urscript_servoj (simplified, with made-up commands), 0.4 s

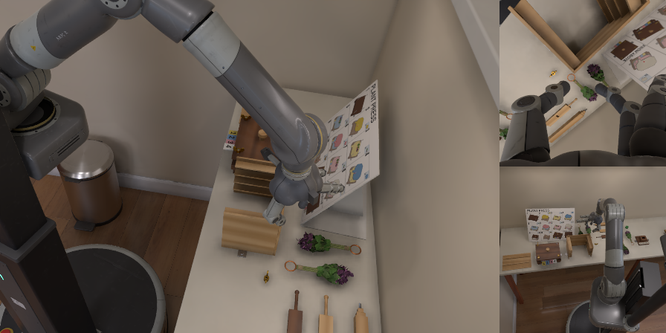R joints 77 43 -6 87 6 57 -84, 213 -622 208, 21 -3 -98, 88 -44 20, 46, tips 0 -36 176, 30 122 159, 0 33 178, -30 125 157. Torso joints 856. Base. Camera -440 -749 1006, 65 25 -71, 43 -90 9
servoj([1.3487, 0.7491, -0.0978, 1.5145, 0.0982, 0.9918, -1.4627])
rq_move(178)
set_thumb([0.000, -0.036, 0.176])
set_index([0.030, 0.122, 0.159])
set_middle([0.000, 0.033, 0.178])
set_ring([-0.030, 0.125, 0.157])
set_torso([0.856])
set_base([0.000, 0.000, 0.0000])

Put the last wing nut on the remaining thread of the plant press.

servoj([1.3935, 0.7660, -0.1229, 1.5525, 0.2346, 0.9520, -1.3090])
rq_move(179)
set_index([0.030, 0.125, 0.157])
set_ring([-0.030, 0.124, 0.157])
set_base([0.000, 0.000, -0.0004])
